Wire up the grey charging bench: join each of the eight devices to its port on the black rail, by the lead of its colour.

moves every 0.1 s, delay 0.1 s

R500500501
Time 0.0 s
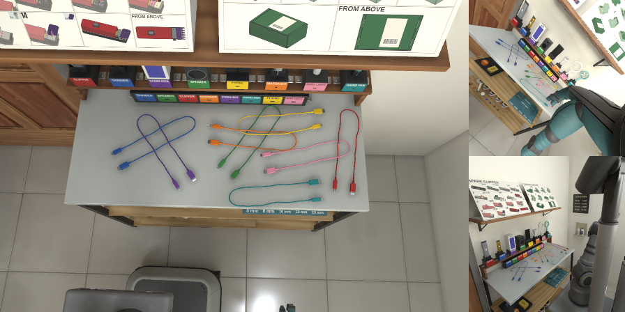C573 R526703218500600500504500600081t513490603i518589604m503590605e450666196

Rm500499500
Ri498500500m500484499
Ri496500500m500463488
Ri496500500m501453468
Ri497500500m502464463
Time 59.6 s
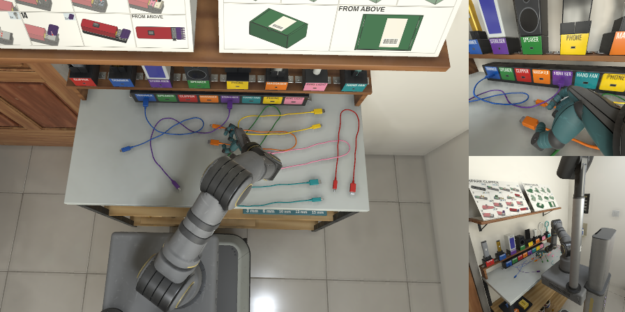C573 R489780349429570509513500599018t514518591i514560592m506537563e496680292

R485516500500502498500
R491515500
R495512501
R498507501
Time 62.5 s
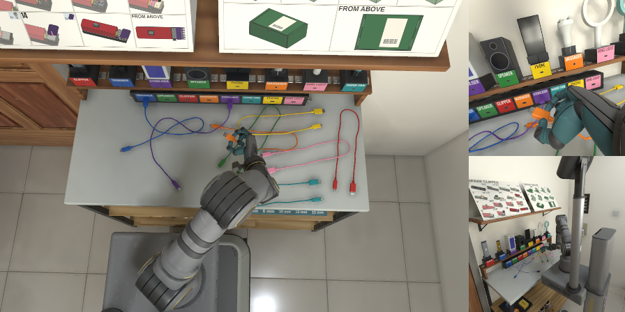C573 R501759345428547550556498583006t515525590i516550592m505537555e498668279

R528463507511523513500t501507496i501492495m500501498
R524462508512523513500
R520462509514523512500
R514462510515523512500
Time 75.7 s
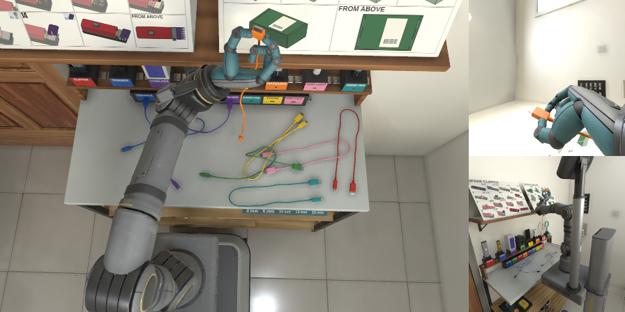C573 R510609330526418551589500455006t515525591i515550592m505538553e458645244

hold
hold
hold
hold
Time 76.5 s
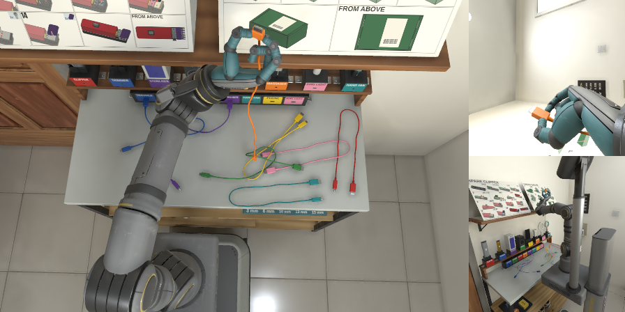C573 R510609330526418551589500455006t515525591i515550592m505538553e458645244

hold
hold
hold
hold
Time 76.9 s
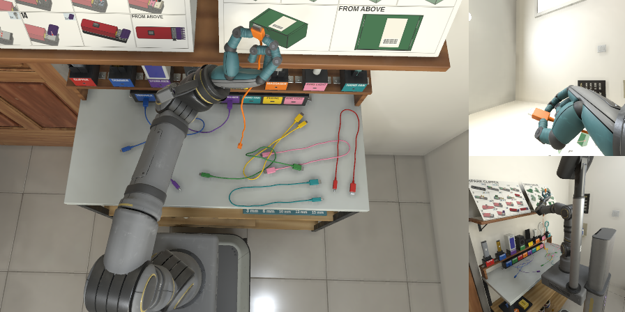C573 R510609330526418551589500455006t513526591i515550592m505538553e458645244

hold
hold
hold
hold
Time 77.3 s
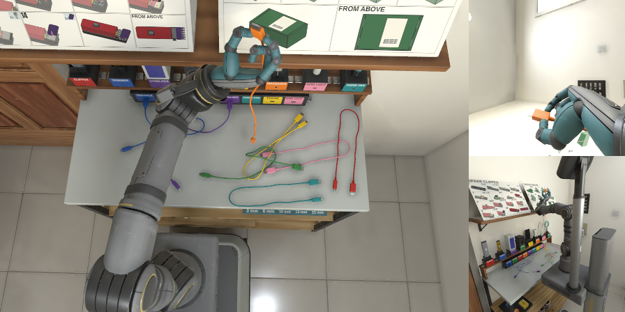C573 R510609330526418551589500455006t512526591i515550592m505538553e458645244

hold
hold
hold
hold
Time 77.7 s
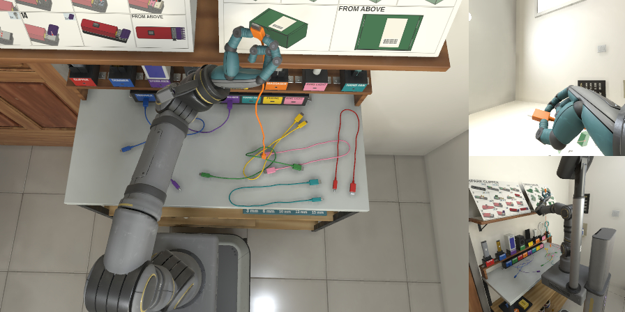C573 R510609330526418551589500455006t512526591i515550592m505538553e458645244

hold
hold
hold
Rt504520488
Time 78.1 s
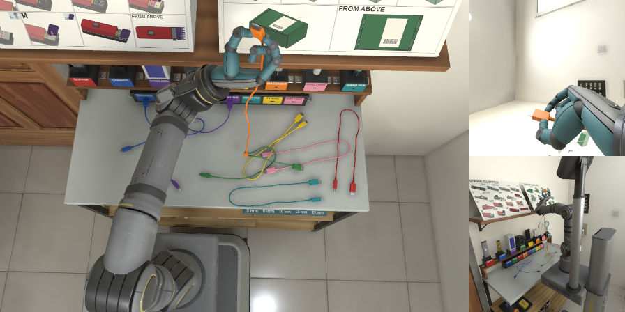C573 R510609330526418551589500455006t512526591i515550592m505538553e458645244

hold
hold
hold
hold
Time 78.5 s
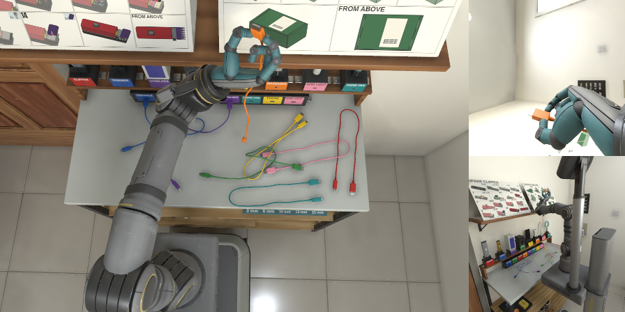C573 R510609330526418551589500455006t513526591i515550592m505538553e458645244

hold
hold
hold
hold
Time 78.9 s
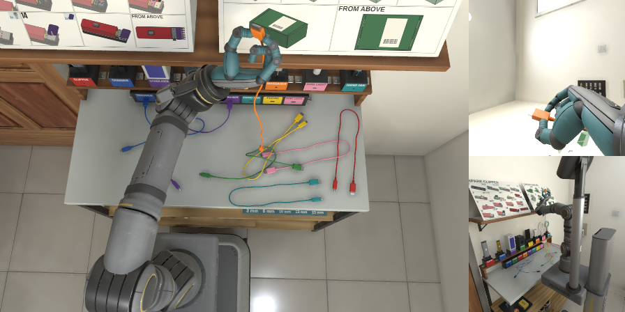C573 R510609330526418551589500455006t513526591i515550592m505538553e458645244

hold
hold
hold
hold
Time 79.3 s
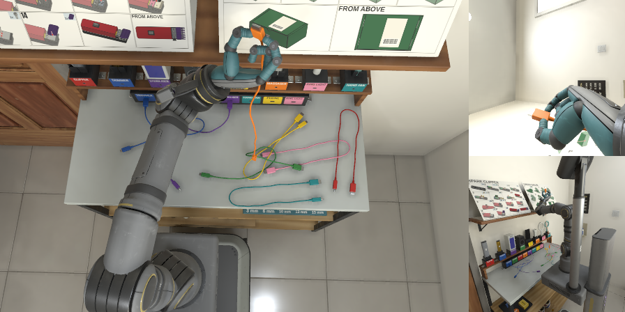C573 R510609330526418551589500455006t513526591i515550592m505538553e458645244

hold
hold
hold
hold
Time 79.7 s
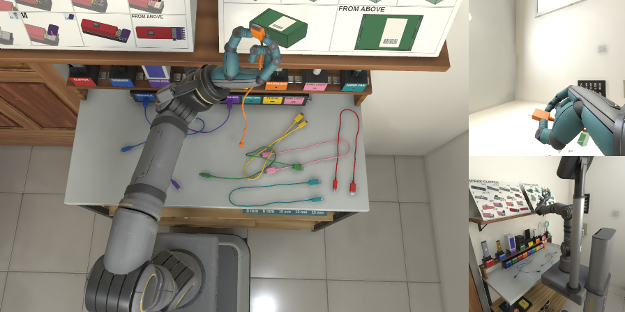C573 R510609330526418551589500455006t513526591i515550592m505538553e458645244

Rt505520488
hold
hold
hold
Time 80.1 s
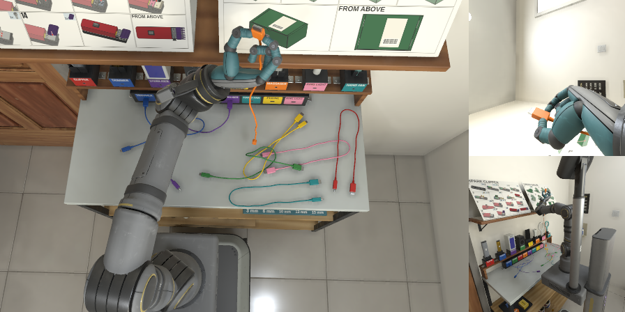C573 R510609330526418551589500455006t516525591i515550592m505538553e458645244

hold
hold
hold
hold
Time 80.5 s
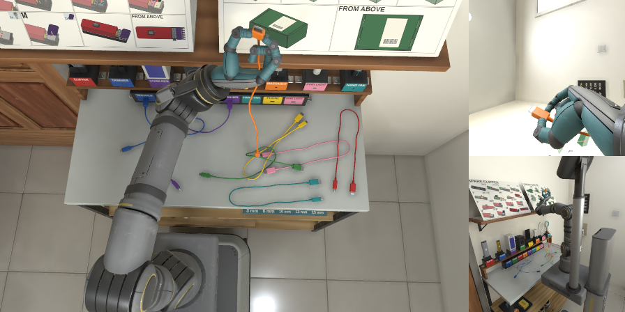C573 R510609330526418551589500455006t516525591i515550592m505538553e458645244

hold
hold
hold
hold
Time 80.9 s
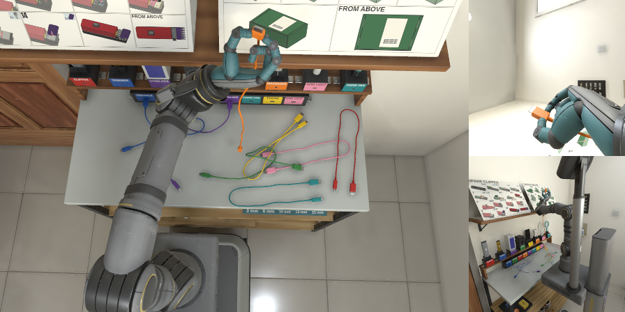C573 R510609330526418551589500455006t516525591i515550592m505538553e458645244

hold
hold
hold
hold
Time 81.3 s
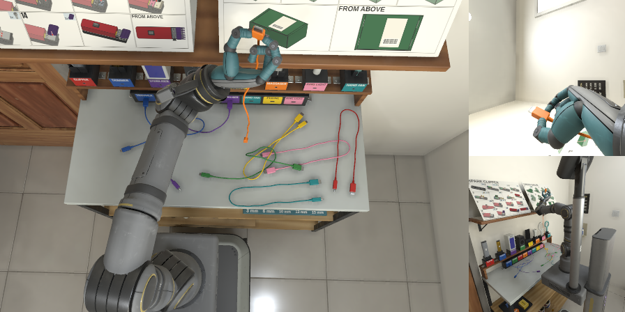C573 R510609330526418551589500455006t516525591i515550592m505538553e458645244

hold
hold
hold
hold
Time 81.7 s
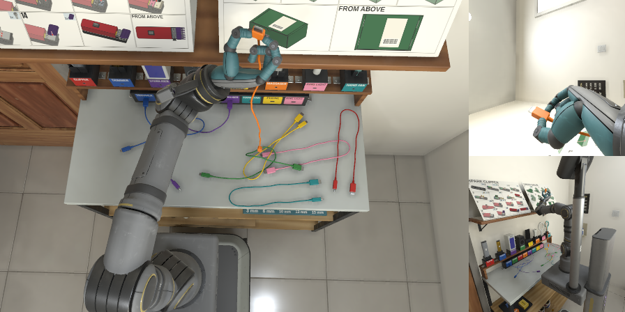C573 R510609330526418551589500455006t516525591i515550592m505538553e458645244

hold
hold
hold
hold
